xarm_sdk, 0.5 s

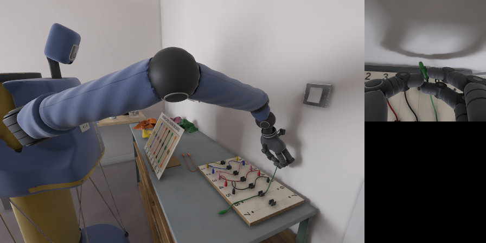R 1071 -227 128, 45 12 -88, 25 -97 0, 0, tips 0 -14 159, 15 12 160, -15 2 159. Base. Camera 519 -889 566, 13 95 -29, 99 -14 -1
arm.set_servo_cartesian([1071.2, -226.7, 128.0, -179.8, -28.0, 14.3])
arm.set_gripper_position(0)
arm.move_thumb(0.0, -13.9, 158.5)
arm.move_index(15.2, 12.1, 160.4)
arm.move_middle(-15.2, 2.4, 159.3)
base.move(0.0, 0.0, 0.0)

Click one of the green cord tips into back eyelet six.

arm.set_servo_cartesian([1071.1, -226.7, 128.1, -179.8, -28.0, 14.3])
arm.set_gripper_position(1)
arm.move_thumb(0.0, -12.5, 157.8)
arm.move_index(15.2, 9.3, 159.3)
arm.move_middle(-15.2, 3.0, 159.4)
